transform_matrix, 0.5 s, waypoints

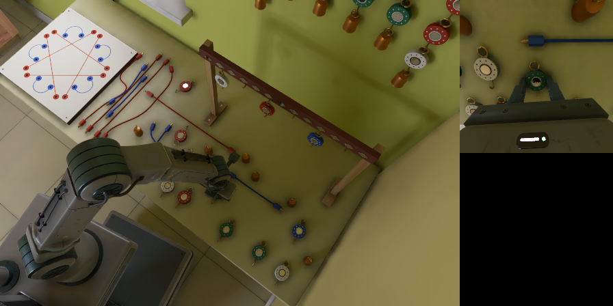R 427 -281 13, 0 0 -100, -9 -100 0, 41. Base. Camera 188 -454 1131, 32 17 -93, 45 -90 -1
matrix: 0.996 -0.088 -0.004 0.427 -0.088 -0.996 0.001 -0.281 -0.004 -0.001 -1.000 0.013; gripper: 0.041
base: 0.000 0.000 0.000

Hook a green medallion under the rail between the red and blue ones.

matrix: 0.996 -0.089 0.009 0.428 -0.089 -0.996 0.001 -0.283 0.009 -0.002 -1.000 0.036; gripper: 0.037
